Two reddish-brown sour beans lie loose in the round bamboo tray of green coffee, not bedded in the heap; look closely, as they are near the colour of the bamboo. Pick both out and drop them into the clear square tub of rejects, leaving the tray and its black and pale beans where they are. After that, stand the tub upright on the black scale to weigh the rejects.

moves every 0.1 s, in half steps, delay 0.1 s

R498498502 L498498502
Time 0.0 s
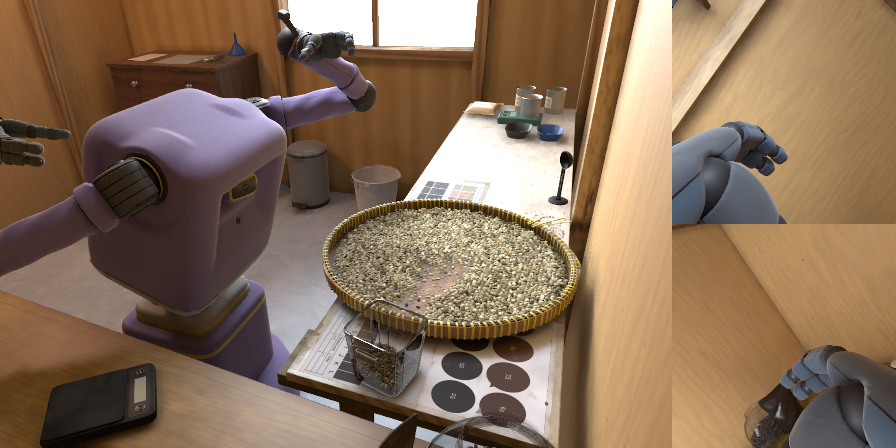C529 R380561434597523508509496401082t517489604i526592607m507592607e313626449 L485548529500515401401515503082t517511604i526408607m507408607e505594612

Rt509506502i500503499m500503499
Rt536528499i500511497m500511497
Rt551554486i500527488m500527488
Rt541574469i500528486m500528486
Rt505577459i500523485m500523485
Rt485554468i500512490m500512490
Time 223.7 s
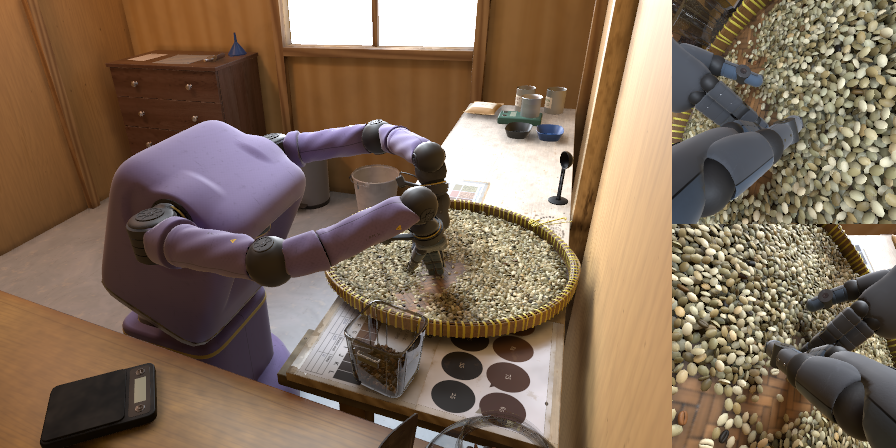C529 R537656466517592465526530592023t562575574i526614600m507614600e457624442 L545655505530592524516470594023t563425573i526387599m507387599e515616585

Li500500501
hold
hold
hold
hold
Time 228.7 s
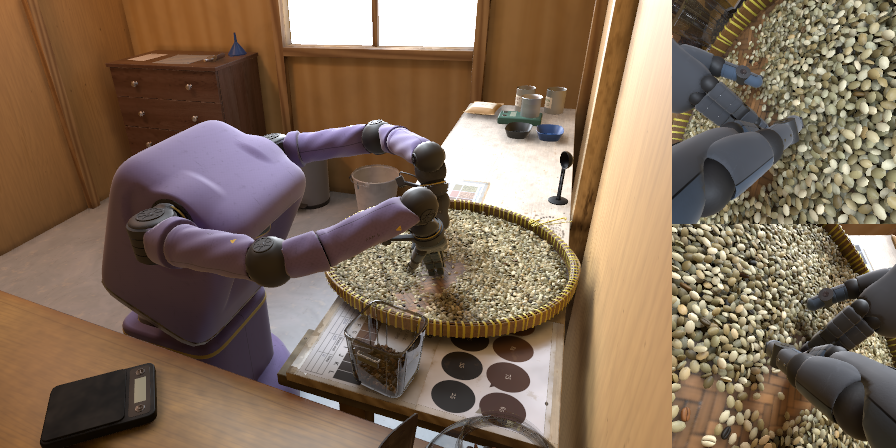C529 R537656466517592465526530592023t562575574i526613600m507613600e457624442 L545655504530592524516470594022t563425573i526387600m507387600e515616585

L500498498
R498498500 L498498498i500500499
L498498498
R496498500i500499500 L498498498
L498496498
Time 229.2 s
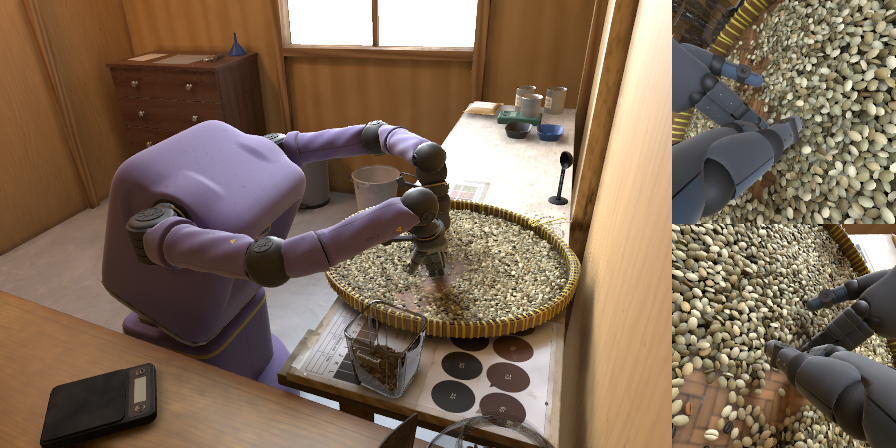C529 R537656465517592465526530592023t562575574i526613600m507613600e457624441 L545655503530592524516470594022t563425573i526387600m507387600e515616583

hold
hold
hold
hold
hold
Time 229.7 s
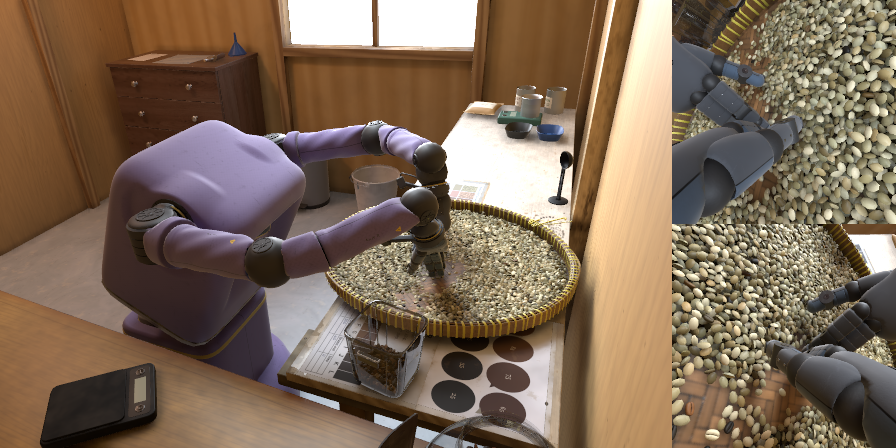C529 R537656465517592465526530592022t562575574i526613600m507613600e457624441 L545654503530592524516470594023t563425573i526387600m507387600e514616583

hold
Ri501500500
hold
hold
hold
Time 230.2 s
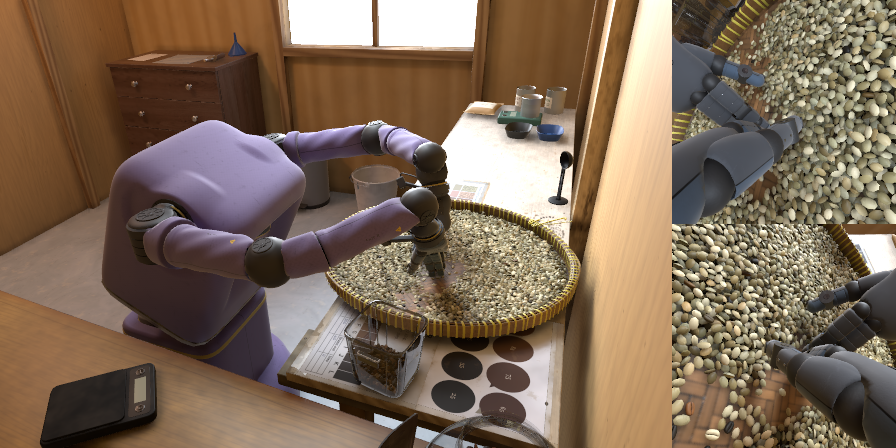C529 R537656465517592465526530592023t562575574i526613600m507613600e457624441 L545654503530592524516470594023t563425573i526387600m507387600e515616583

R498496504 L498498502
R497496506 L498498504
R497498508 L496498504
R497498508
L496498502
